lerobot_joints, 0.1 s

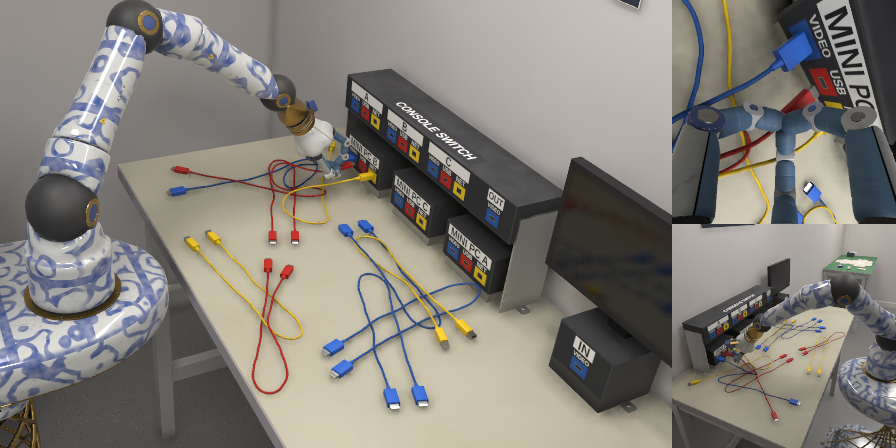R joints -50 45 -39 93 38 17 55, 677 195 52, 61 0 -80, 39 -87 30, 0, tips 0 -9 133, 6 3 130, -8 6 134. Torso joints 500. Base. Camera -122 -1173 909, 43 73 -53, 88 -47 7
{"j1.pos": -49.8, "j2.pos": 45.3, "j3.pos": -39.4, "j4.pos": 93.2, "j5.pos": 38.4, "j6.pos": 16.8, "j7.pos": 54.6, "grip.pos": 0, "thumb_x.pos": 0.0, "thumb_y.pos": -8.6, "thumb_z.pos": 133.1, "index_x.pos": 5.7, "index_y.pos": 3.2, "index_z.pos": 130.3, "middle_x.pos": -7.5, "middle_y.pos": 6.0, "middle_z.pos": 133.5, "t1.pos": 499.8, "forward.pos": 0.0, "left.pos": 0.0, "turn_left.pos": 0.0}

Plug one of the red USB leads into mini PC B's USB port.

{"j1.pos": -48.9, "j2.pos": 45.9, "j3.pos": -38.9, "j4.pos": 92.3, "j5.pos": 38.6, "j6.pos": 16.8, "j7.pos": 54.4, "grip.pos": 0, "thumb_x.pos": 0.0, "thumb_y.pos": -0.2, "thumb_z.pos": 127.1, "index_x.pos": -1.3, "index_y.pos": -0.9, "index_z.pos": 125.7, "middle_x.pos": 2.5, "middle_y.pos": -1.1, "middle_z.pos": 125.1, "t1.pos": 499.8, "forward.pos": 0.2, "left.pos": 0.0, "turn_left.pos": 0.0}
